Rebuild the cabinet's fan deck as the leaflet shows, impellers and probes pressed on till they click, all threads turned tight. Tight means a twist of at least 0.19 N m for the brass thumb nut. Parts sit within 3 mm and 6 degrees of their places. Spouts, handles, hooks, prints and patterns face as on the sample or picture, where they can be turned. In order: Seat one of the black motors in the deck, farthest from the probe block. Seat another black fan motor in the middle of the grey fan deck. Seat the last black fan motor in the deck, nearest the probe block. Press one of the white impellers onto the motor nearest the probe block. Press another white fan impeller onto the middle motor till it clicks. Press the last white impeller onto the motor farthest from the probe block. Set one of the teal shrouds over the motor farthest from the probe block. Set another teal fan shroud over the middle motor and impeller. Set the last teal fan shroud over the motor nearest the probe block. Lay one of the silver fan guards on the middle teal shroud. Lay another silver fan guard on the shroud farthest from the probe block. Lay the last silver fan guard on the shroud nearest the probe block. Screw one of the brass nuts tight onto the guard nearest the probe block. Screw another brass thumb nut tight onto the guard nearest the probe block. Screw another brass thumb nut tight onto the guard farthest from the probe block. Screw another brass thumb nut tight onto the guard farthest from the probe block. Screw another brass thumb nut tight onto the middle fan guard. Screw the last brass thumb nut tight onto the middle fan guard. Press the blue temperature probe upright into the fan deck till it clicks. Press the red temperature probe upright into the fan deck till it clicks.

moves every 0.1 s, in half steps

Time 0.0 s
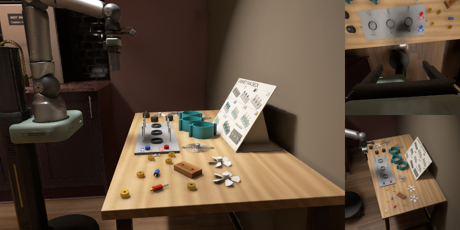C513 R438510519500600500507500400110e351432537

hold
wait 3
R498494511500500493500e484500514
R498486522501500484500
R496478533502500475500
R495474542503500469500
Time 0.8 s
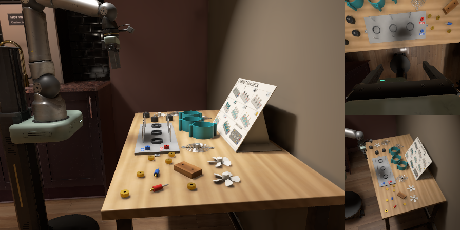C513 R437507523511599501507500400110e344432541

R495470546502500466500
R495468546502500466500
R496470545503500469500
R494470543502500471500
R496476533502500475500
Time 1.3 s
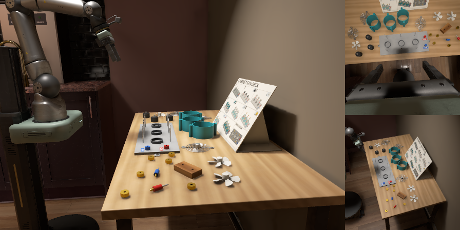C513 R436498536541591503507500400110e323436547

R498486522501500484500
R501494510502500494500
hold
hold
hold
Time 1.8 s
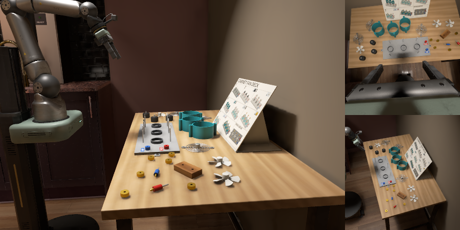C513 R435496539548588503507500400110e318437548

hold
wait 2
R502502515
R508508533498498503500
R513530555497496508500
R516552572498496511500
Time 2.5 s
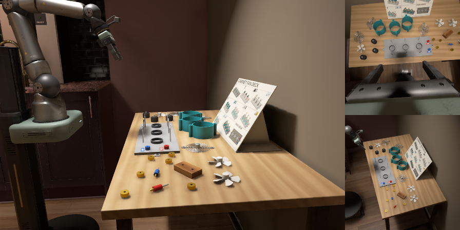C513 R437499546545589503508499400110e321436548

R515564581498496511500
R514566582498496511500
R515566581498496511500
R517566579498496511500
R515564581498496511500
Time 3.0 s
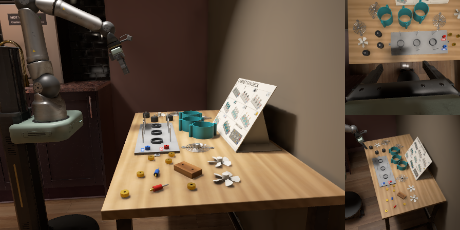C513 R441518568535594502512498401110e338433546

R515564581498494511460
R517566582501494510460
R515566581500496512464
R515564581498496511500
R517564582498496511500
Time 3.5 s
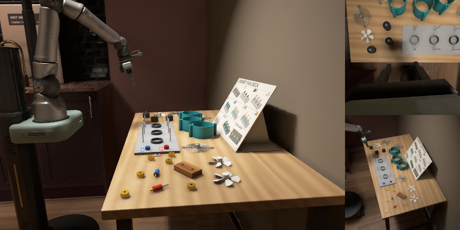C513 R446536590525597501516497401062e369434541

R515566581501496510500
R515566581501496510500
R515564581498496511500
R515566581498496511500
R517566579500494512500e587562545
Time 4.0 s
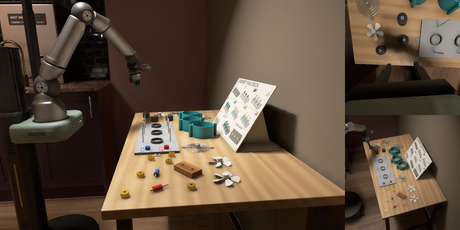C513 R450554613514599500520498402062e399447549

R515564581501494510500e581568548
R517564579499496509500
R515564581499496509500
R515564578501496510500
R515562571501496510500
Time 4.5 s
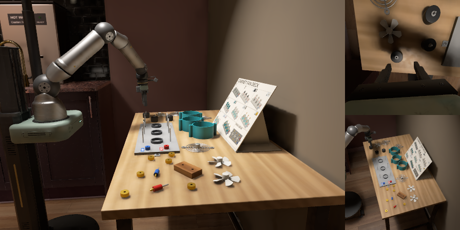C513 R454570633505600500525499403062e418467565

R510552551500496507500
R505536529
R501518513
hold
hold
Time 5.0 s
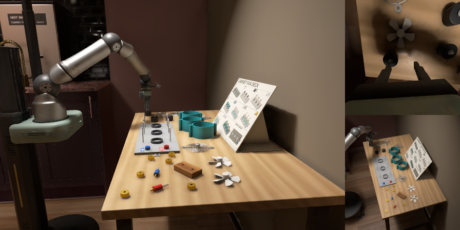C513 R456581643501600500527500404062e422476572

hold
hold
hold
R501488506
R502478515
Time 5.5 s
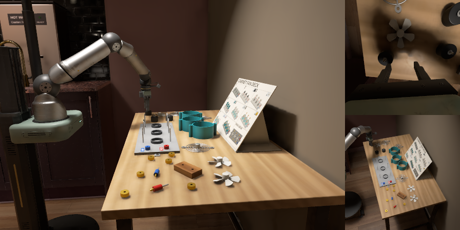C513 R456580643501600500527500404062e422476572

R501480536499500502500
R500490549
R501504540
R501510522502502501500
R502508508
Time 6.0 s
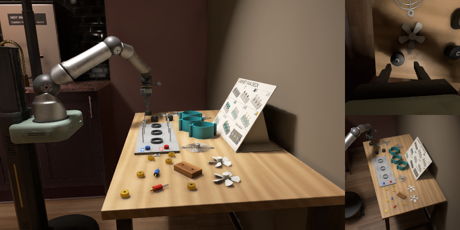C513 R456578652499600500526500403062e421480579

R501504503
hold
hold
hold
R500508512
